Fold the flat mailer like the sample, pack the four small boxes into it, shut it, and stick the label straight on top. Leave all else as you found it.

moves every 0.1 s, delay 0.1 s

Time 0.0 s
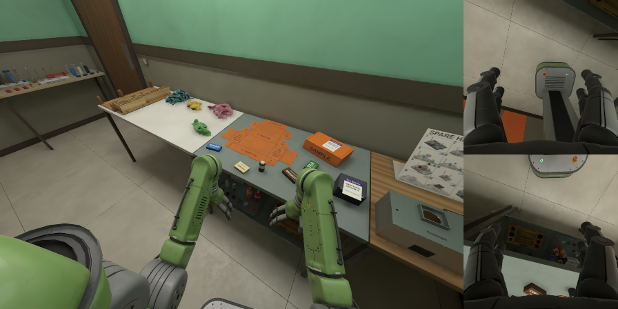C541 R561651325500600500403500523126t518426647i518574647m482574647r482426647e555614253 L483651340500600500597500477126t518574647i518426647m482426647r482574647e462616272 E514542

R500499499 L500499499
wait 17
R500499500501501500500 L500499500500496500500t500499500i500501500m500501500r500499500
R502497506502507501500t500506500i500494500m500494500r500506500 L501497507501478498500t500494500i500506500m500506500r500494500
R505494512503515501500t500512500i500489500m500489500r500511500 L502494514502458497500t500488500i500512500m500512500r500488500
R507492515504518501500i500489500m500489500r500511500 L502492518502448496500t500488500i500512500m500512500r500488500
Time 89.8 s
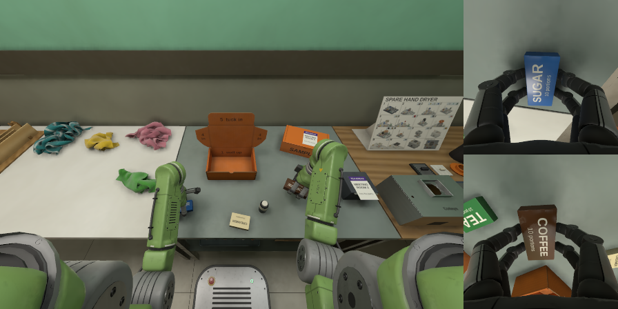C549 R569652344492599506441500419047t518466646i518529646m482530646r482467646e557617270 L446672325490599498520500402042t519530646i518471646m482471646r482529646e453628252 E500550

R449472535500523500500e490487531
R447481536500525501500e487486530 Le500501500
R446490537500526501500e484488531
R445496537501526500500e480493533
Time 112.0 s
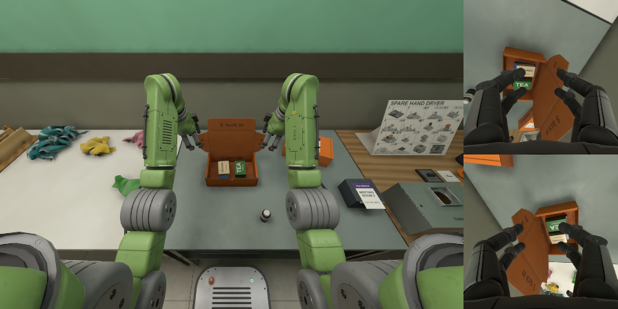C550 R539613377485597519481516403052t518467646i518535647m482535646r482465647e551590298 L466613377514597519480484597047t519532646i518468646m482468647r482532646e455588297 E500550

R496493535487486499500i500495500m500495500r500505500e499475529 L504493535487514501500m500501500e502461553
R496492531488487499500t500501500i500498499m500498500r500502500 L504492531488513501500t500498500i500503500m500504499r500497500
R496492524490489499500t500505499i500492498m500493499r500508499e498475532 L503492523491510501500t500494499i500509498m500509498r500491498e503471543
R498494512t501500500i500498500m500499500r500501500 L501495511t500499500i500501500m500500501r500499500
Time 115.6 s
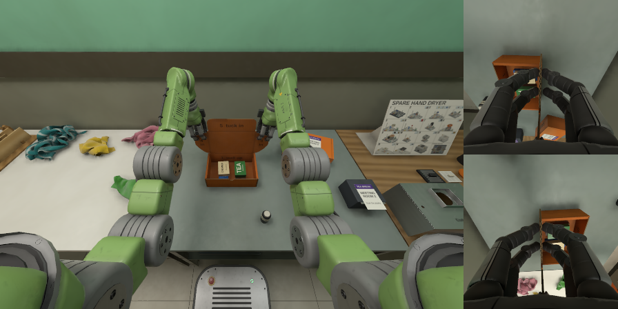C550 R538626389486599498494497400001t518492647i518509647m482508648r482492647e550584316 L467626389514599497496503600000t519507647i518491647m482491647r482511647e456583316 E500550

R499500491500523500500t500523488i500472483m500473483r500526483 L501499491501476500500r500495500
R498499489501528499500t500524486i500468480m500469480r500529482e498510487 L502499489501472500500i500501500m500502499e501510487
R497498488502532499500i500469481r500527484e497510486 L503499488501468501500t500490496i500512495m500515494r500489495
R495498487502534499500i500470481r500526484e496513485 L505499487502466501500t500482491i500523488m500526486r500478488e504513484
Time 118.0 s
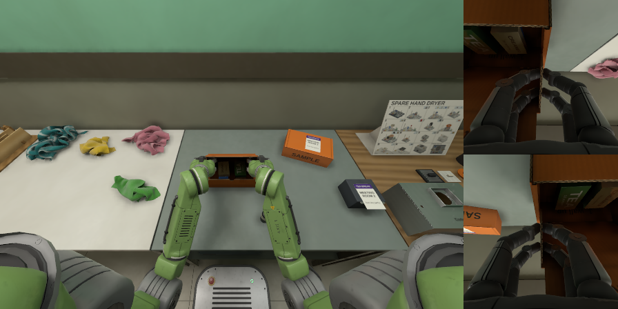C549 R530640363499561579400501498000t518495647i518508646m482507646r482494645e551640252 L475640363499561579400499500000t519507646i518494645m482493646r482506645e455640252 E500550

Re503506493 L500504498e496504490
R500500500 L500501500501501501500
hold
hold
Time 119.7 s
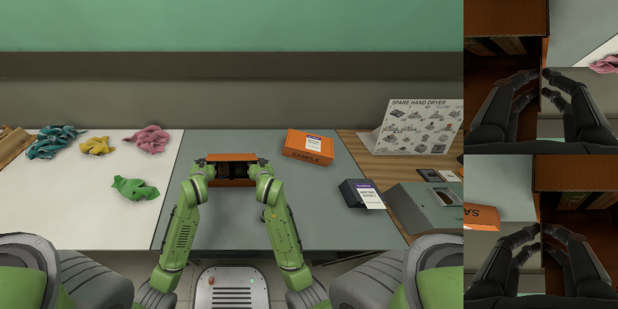C549 R530641362499556583400503497000t518495647i518507646m482507646r482495645e553642246 L475640360500556583400497502001t519508647i518491646m482492647r482509647e452641244 E500550

L499482475t500502499i500498499m500498499r500502499
L487482474500496500500t500508500i500491500m500490499r500509500
L468488483500490500500t500514501i500485501m500484500r500514501
R500500499 L458493493500491505500t500518501i500481501m500481500r500518501
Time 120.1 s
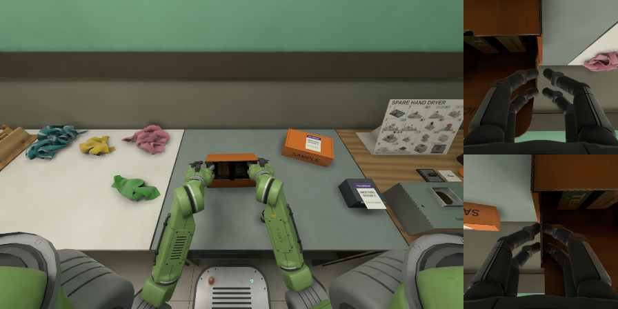C549 R530641362499556583400503497000t518495647i518507646m482507646r482495645e553642246 L471635352497556583400497498011t519513646i518487646m482487646r482513646e450639240 E500550

L463492497500499514500t500519500i500481500m500481500r500519500
L474489498499508522500t500515500i500485500m500485500r500516500
L486486498499516527500m500491500
L495485498498521530500
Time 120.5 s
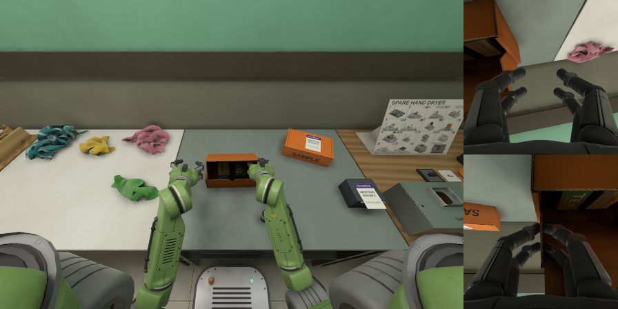C549 R530641362499556583400503497000t518495647i518507646m482507646r482495645e554642246 L458631351487555583403476501053t519535647i518466646m482466646r482533647e451638236 E500550

L500484498498523532500
L502482498498524533500
L506479498498525533500
L512473498498525533500
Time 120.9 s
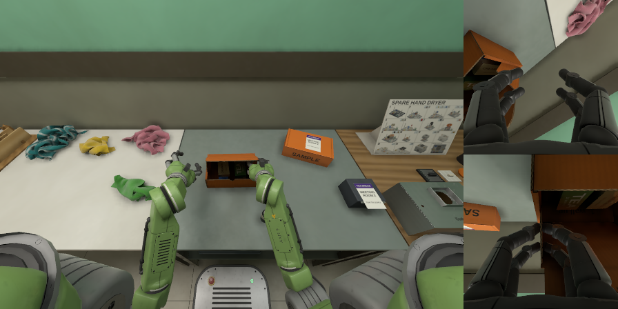C549 R530641362499556583400503497000t518495647i518507646m482507646r482495645e554642246 L458624350491552585429437531057t519537647i518463646m482464646r482536647e451636235 E500550

L519467498499524532500
L527462498500522530500
L533459499501520526500
Ri500471482m500470480r500526484 L540464499503516521500
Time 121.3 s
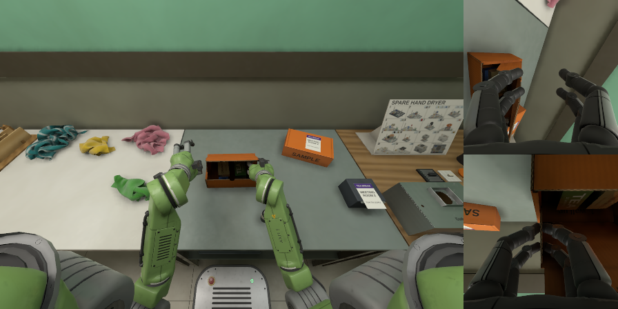C549 R530641362499556583400503497000t518495647i518507646m482507646r482495645e554642246 L469608350497551586481415549057t519537647i518463646m482464646r482537647e452630244 E500550

L547474498507511515500
L553486498510506509500
L556494498511503504500
L552502499511501501500
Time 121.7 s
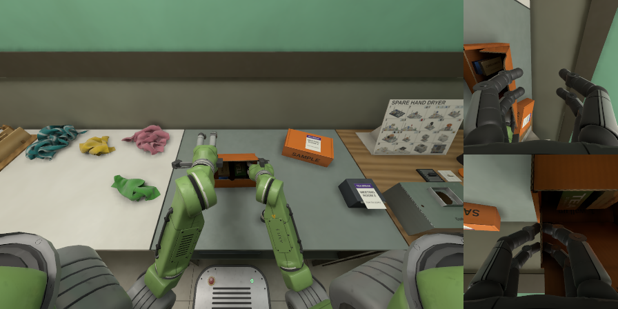C549 R530641362499556583400503497000t518495647i518507646m482507646r482494645e554642246 L487600350499542591500409542057t519537647i518463646m482464646r482537647e454628249 E500550

L544508501510500499500
L530513503507501499500
L514515504
L502514503
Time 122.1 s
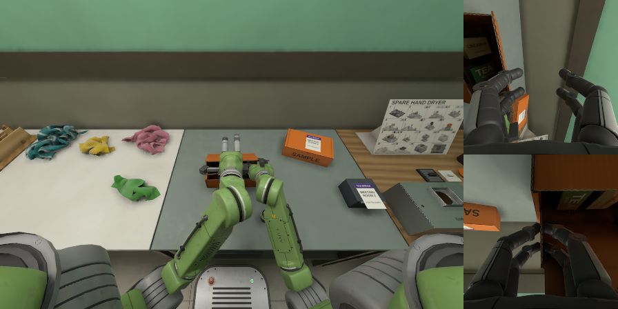C549 R530641362499556583400503497000t518495647i518507646m482507646r482495645e553642246 L503605351499531595500405531057t519537647i518463646m482464646r482537647e457632252 E500550

hold
L499502500500500500500
L500500500
hold
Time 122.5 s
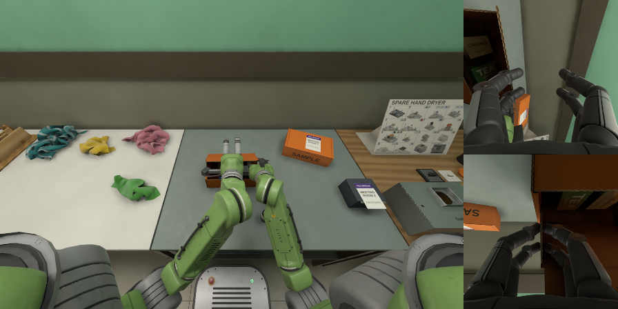C549 R530641362499556583400503497000t518495647i518507646m482507646r482495645e553642246 L503607352499531595500405531057t519537647i518464646m482464646r482537647e456633251 E500550

R500499499t500512494i500484493m500483492r500514494
R500499498t500500501i500499500m500499500r500501500 Li500498501m500499501
R500497496t500499500i500501500m500501500r500499500
R500495493t500499499i500501499m500501499r500499499
R500489485t500499499i500502499m500501499r500499499 Lm500498500
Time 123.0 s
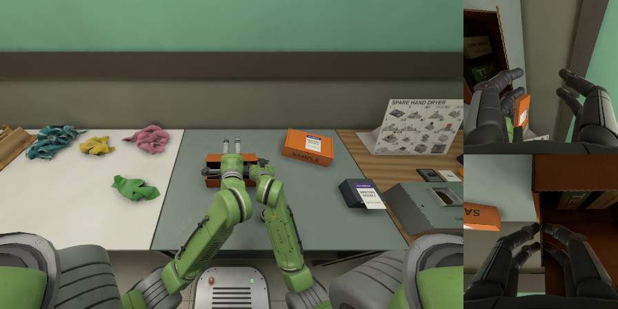C549 R530640361499556583400502497001t518492647i518509647m482510647r482492646e554642245 L503607351499531595500405531057t519537647i518464647m482464647r482537647e456633251 E500550

R500483474t500498499i500502499m500502499r500498499 Li500498500
R512482474500503500500t500490499i500509500m500508500r500491500 L500500498502500500500
R531489484500509500500t500485500i500514501m500514501r500485501 L500501496506500500500
R543496502496512501500t500482500i500518501m500518501r500481501 L500501495510500500500i500498500
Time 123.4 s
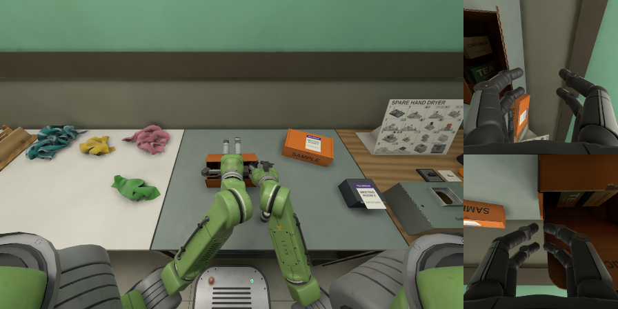C549 R536634352503556583400502503017t518484646i518516646m482516646r482485646e556640239 L503606351499528596500404528058t519537647i518463647m482463647r482537647e455633250 E500550

R541500522488510502500t500486500i500515500m500515500r500484500 L500502495511500500500m500499500
R529502541479504505500i500509500m500509500r500490500 L499502496510500500500i500499500
R514503555472497507500 L499502497510500500500
R503503560470493509500i500501500 L500502497510500500500
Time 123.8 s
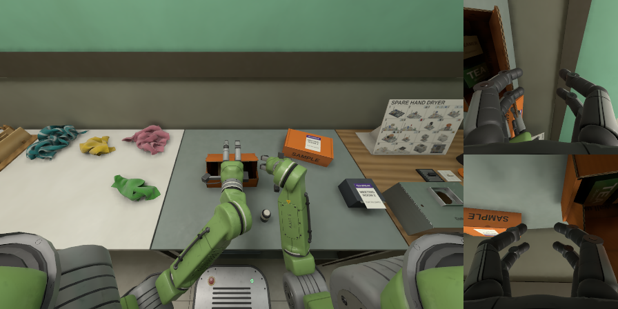C549 R548636364506572569401499510044t518470646i518530646m482530647r482471646e552638254 L503607350499515599500401515058t519537647i518463647m482463647r482537647e451636247 E500550

R498502559470492509500 L500502497509500500500
R494504556471492510500 L500502496509500500500
R484507550474492510500 L500502495510500500500
R471513542478493510500 L500502495510500500500
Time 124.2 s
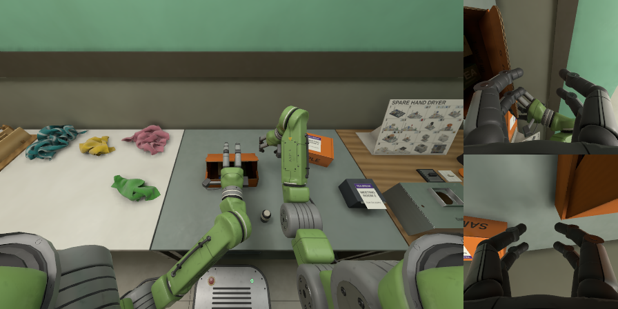C550 R545639389487595528401486500045t518470646i518530646m482530647r482470646e553614302 L503607347499500600500400500057t519537647i518464647m482464647r482537647e446638243 E500550

R460517531484495509500 Li500497500
R452519521489497509500 L499500498503500500500
R449521515492498508500
R449522512493498507500 L500500499m500498500
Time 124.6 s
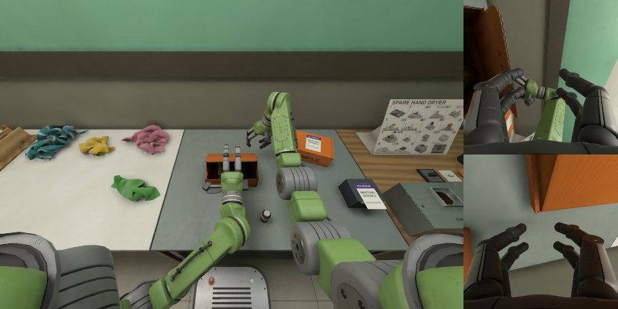C550 R530645398475596509403475499045t518470646i518530646m482530647r482470646e550604316 L503607346499495600500400495057t519537647i518464647m482464647r482537647e445639242 E500550

R453524509494498507500 Li500497500m500498500
R459524505495499506500 Li500497500
R470524497
R482522490500500502500 Li500496500
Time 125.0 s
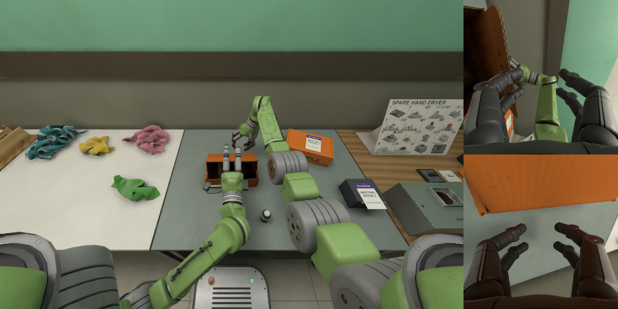C550 R512654401467594499406467499045t518470646i518530646m482530647r482470646e544596324 L503607346499494600500400494057t519537647i518464646m482463647r482537647e445639242 E500550

R491517486 L500500499
R497508487 L500501499
R499503490 L499506496504500500500m500498500
L499512493508500500500
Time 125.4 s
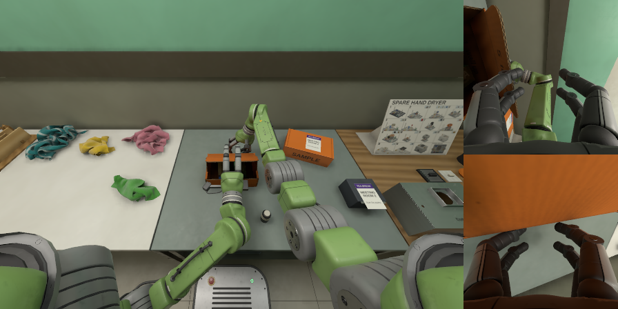C550 R509659396466594500406466499045t518470646i518530646m482530647r482470646e542604320 L503607346499493600500400493057t519537647i518464646m482464646r482537647e444639242 E500550

L500516491509500500500
L500518493508500500500m500496501
L501519496506500500500i500493501
L501520499505500500500i500491501m500493501
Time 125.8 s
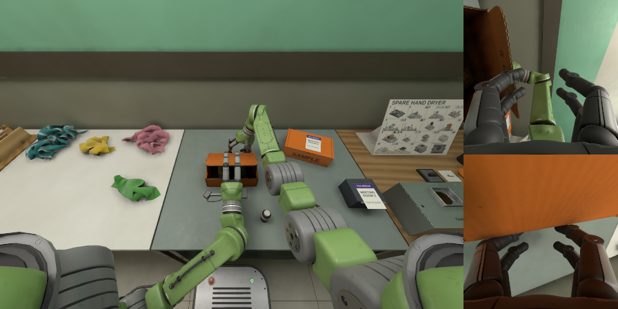C549 R509659397466594500406466498045t518469646i518530646m482530647r482470646e542604320 L503613343499482598500402482052t519537647i518469646m482469646r482537647e440641240 E500550

L501521501i500489502m500490501
L501524503i500485502m500487502
Rt501501500 L501525507500500500500i500482502m500484502
L501523510500500500500i500482502m500483502
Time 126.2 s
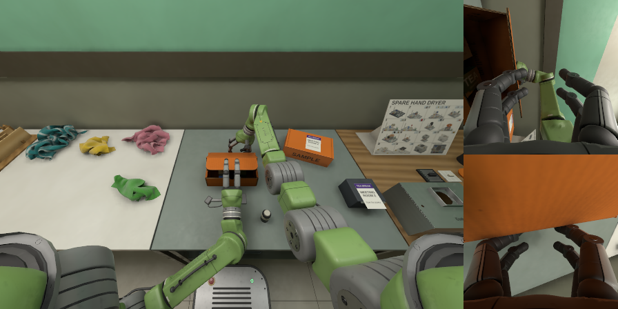C550 R509659397466594500406466499045t518469646i518530646m482530647r482470646e542603320 L503622343499480598501402480056t519537647i518464647m482465647r482537647e439642239 E500550

L501520510499500500500i500487500
Rt501502501 L501519510497500500500i500492500m500493500
L500517511497500500500i500495500m500496500
Ri500501501 L500515513496500499500i500498500m500499500
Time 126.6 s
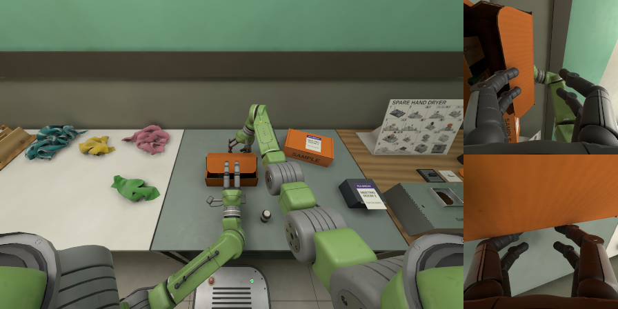C550 R509659396466594500406466499045t519469647i518530646m482530647r482470646e542604320 L503630347499484599501401484065t519537647i518456647m482457647r482537647e441643239 E500550

Rt500502500 L500509509i500499500m500500499
Li500500499m500501499
Rt500501499 Li500500499m500501500
Rt500501499 Li500500499m500501500
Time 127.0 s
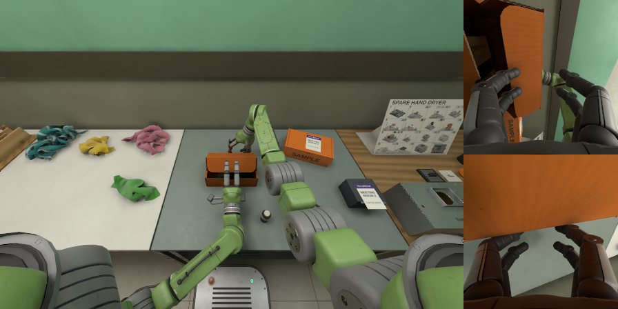C550 R509659396466594500406466499045t519470647i518531647m482530647r482470646e542604320 L503632350499486599500401486062t519537647i518459647m482459646r482537647e443643240 E500550

Li500501500m500501500
Ri500500499 L500499500m500501500
Li500501501
hold
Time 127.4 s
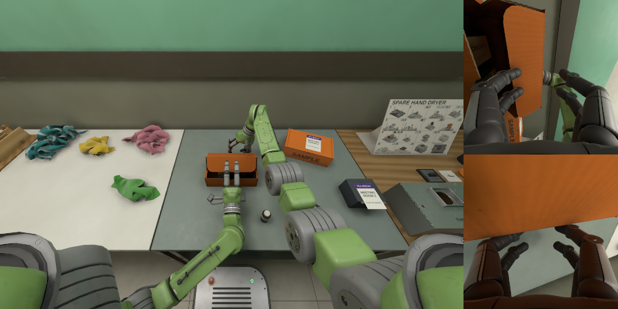C550 R509659396466594500406466499045t519470647i518531647m482530647r482470646e542604320 L503632350499486599500401486059t519537647i518462646m482462646r482537647e443643240 E500550

Rt500499500i500502500m500502500r500498501 L500499500500500500500t500502500i500498501m500498501r500502500
Rt500498500i500503500m500503500r500497501 L498496504489500500500m500497500
Rt500497500i500504500r500498500 L497491508476500500500i500497500r500502500
L498491511467501500500
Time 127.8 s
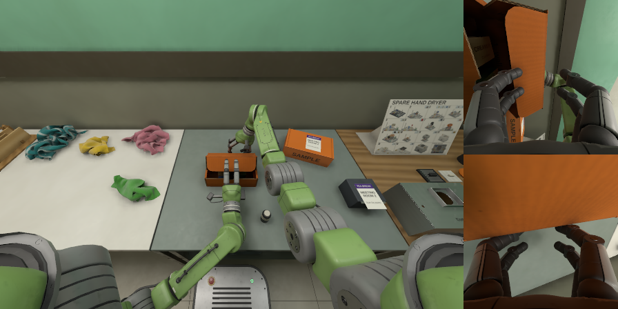C550 R509659396466594500406466499047t519468647i518532646m482532647r482468647e542604320 L502631352498502600500400502060t519538647i518462647m482462646r482538647e444641240 E500550

Re500501501 L500495512465501500500i500497500m500497500e525483518
Rt500498500i500503500r500499500 L502499512465501501500i500497500m500497501
L502502512465501501500i500497500m500496501
L502504512465501501500
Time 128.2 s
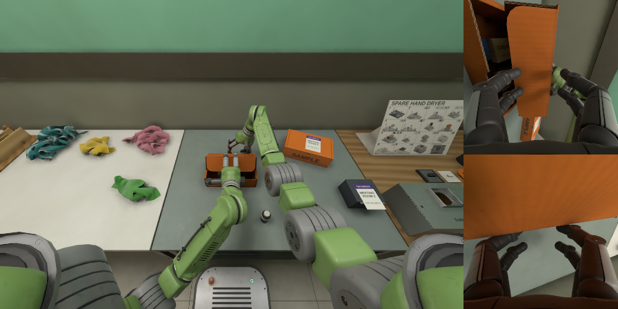C550 R509660396466594500406466499051t519466647i518533646m482533647r482467647e542605320 L502633356499550587500413550063t519539647i518460647m482462646r482539647e456635250 E500550

L501505512465501500500i500499500
Ri500502501 L501506511464501500500i500501500
R500499499 L500508510464500501500i500502500
R504490504i500501501 L500509509465500501500m500499500
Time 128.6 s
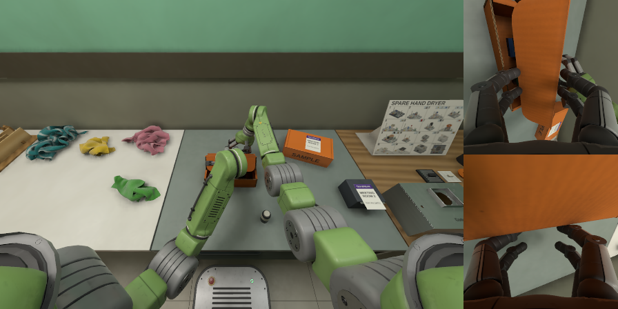C550 R509660396466594500406466499052t519466647i518534647m482533647r482467647e542605320 L502636360500585552501448585063t519539647i518460647m482459647r482539647e468622271 E500550

R510479509t500501500 L500510508466500500500i500502500
R520466508i500499500 L500512505479500500500m500501500
R530460500i500498500 L500515501495500500500i500502500m500499500
R542463490 L499519496506500500500t500493499i500511499m500510499r500490499
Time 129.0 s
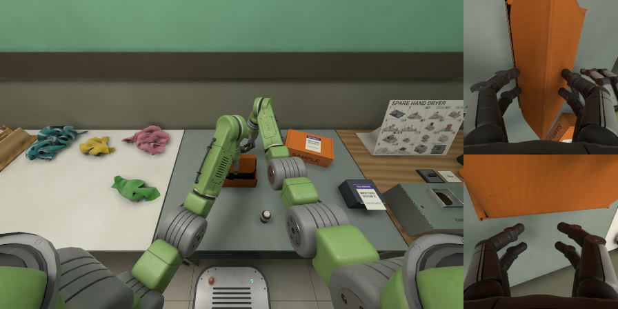C550 R516649398466594500406466499052t519467647i518535647m482533647r482467647e545600321 L502640362500597525501475597066t519540647i518458647m482457647r482540647e471612283 E500550

R551470482 L499520492511500500500
R557479477500499499500 L499520490514500500500i500512499r500491499
R558485475501497497500i500499499 L500519490513500500500i500508499
R548493469507491491500 L500513492498500500500i500506500m500504500
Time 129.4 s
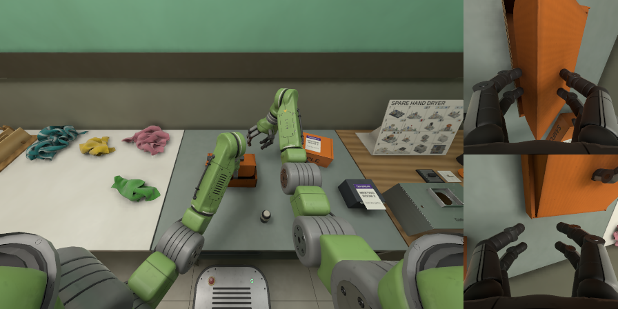C550 R536639392466594501406466498051t519467647i518533647m482533647r482467647e553602318 L502646361500592539501461592058t519537646i518463646m482463646r482537646e469620277 E500550

R534500462513483484500 L499504494481500501500i500504500m500502500
R520506459517478479500 L499501496474500500500m500502500
R510509460518476477500 L499506495477500500500t499497500i500503500m500501500r500495500
R505511461519476476500 L499513493484500500500t499500500i500500499r500497500
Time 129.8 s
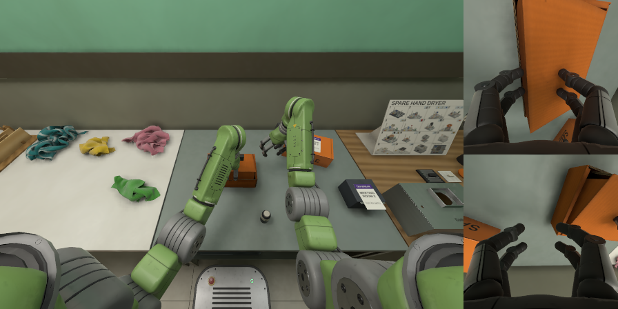C550 R549640378486598515405491471050t519467647i518532646m482533647r482467647e555610301 L502648359500598517501483598054t519535646i518465647m482464646r482537646e470616281 E500550

R504511462519476476500e489529433 L499517493491500501500i500500499m500501500e501498507
R504511462519476477500 L499516494496500501500t500502500i500499500r500498500e500502502
R504511462519476477500 L500512496t500504500i500495500m500496500r500502500
R505513463519477477500 Li500495501m500496500r500502501
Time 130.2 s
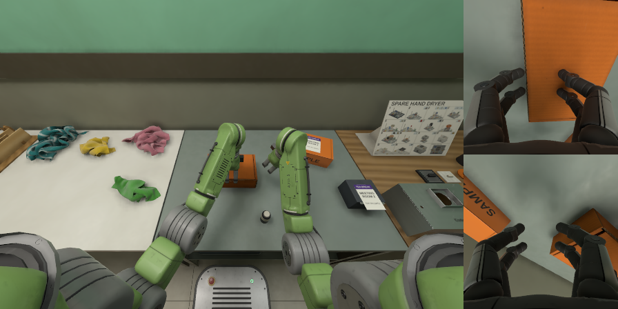C550 R553645362509589545427537443050t519467647i518533646m482533647r482467647e551627267 L502653357500600506501494600056t518536646i518465646m482465646r482538646e471613286 E500550

R506512464519477477500 L500504499r500502501
R506513464519477478500
R506512464520476478500 Lt500501501
R506513463520476478500 Lr500503501
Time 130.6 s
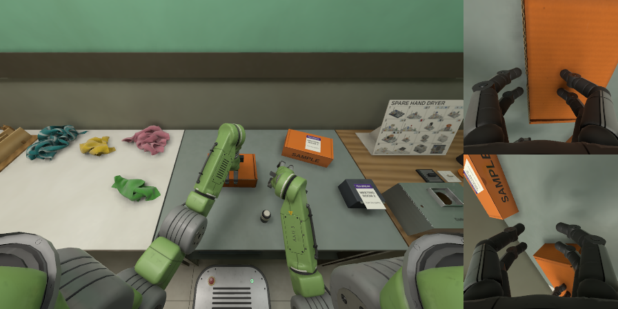C549 R555648350516571568459568439050t519467647i518533646m482533647r482467647e553634242 L502653357500600506501494600062t518539646i518461647m482461646r482538646e471613287 E500550

R506513464519477479500
R504508475514484485500 L499503499499500500500
R502503488
Lr500503501
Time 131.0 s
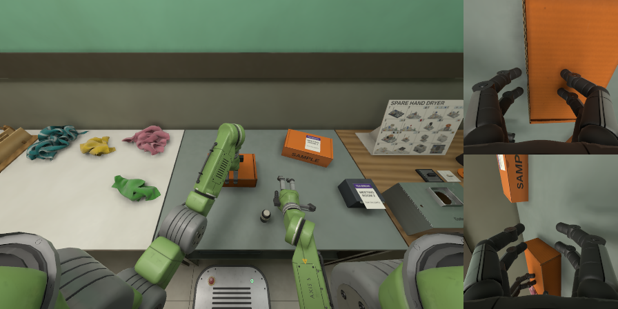C549 R557651339510550586494586450050t519467647i518533646m482533647r482467647e554630209 L502653358501600506501494600062t518539647i518461647m482461646r482539647e471613287 E500550

hold
hold
hold
R499501500 Lr500505501
hold
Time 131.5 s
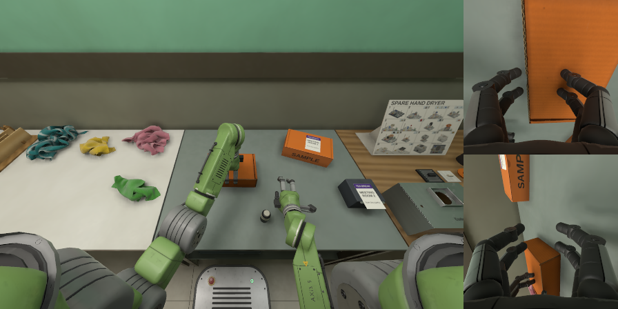C549 R557652339510550586494586450050t519467647i518533646m482533647r482467647e554630209 L502653357501600506501494600062t518539647i518461647m482461646r482538647e471613287 E500550

hold
hold
Re500505501 L499483500500498500500t500495500i500505500m500504500r500497500
L499464501500495500500t500490500i500510500m500510500r500490500
L497462504502486498500t500488500i500512500m500512501
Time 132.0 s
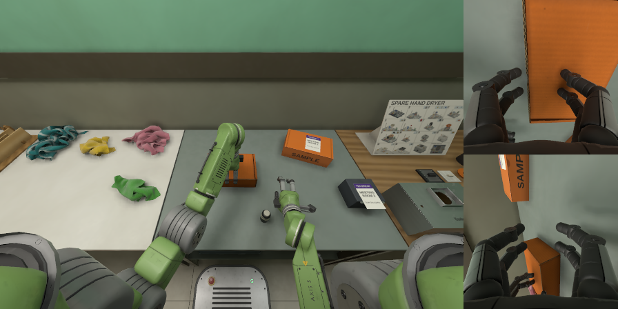C549 R557652339510550586494586450050t519467647i518533646m482533647r482467647e554630209 L502651357501600506500494600061t518539647i518461647m482462646r482539647e471612287 E500550

L495476505503477496500t500487500i500512500m500512500r500488500e497489501
L493487507504470495500t500487500i500513500m500512500r500488500e496498498
Re500499500 L492491509505467494500t500487500i500513500m500513500r500488500e496507500
L492495510506465494500t500488500i500513500m500512500r500487500
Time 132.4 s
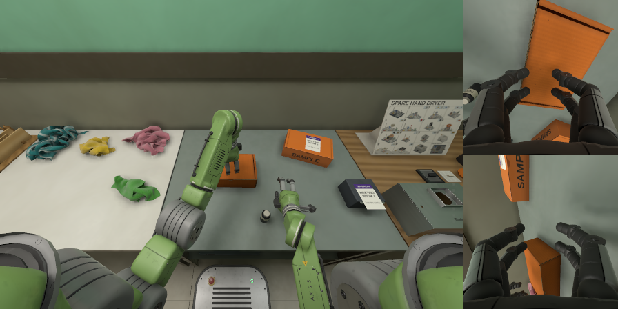C549 R557652339510550586494586450050t519467647i518533646m482533647r482467647e554631209 L500640360503599510471491595032t518523647i518475647m482475647r482526647e470607288 E500550

L492495510506465494500t500494500i500506500m500507500r500492500
L492495509505465493500t500496500i500506500m500506500r500494500
L492495509504465493500t500496498i500505498m500505498r500495498
L492496510503464493500t500490496i500514495m500513495r500488495
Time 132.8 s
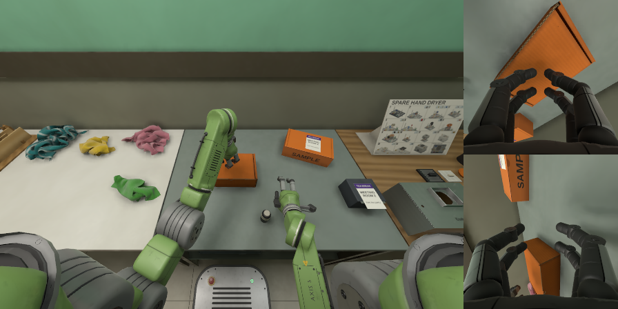C549 R557652339510550586494586450050t519467647i518533646m482533647r482467647e554630209 L497637365505598521424490564009t518512647i518487647m482487647r482513647e469613289 E500550

L493496510502464493500t501500500i500501500m500502500r500498500
L493496510501465493500
L493496511499465493500t500504502i500496502m500496502
L492497511498465492500
